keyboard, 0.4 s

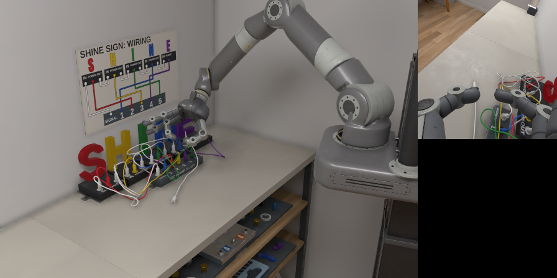R -106 620 1423, -37 58 -72, -93 -19 32, 23, tips 0 -24 158, 30 125 157, 0 22 160, -30 125 156. Base. Camera 804, 0 40 92, 100 1 0

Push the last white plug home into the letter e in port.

> a7 f85 s37 k1 q16
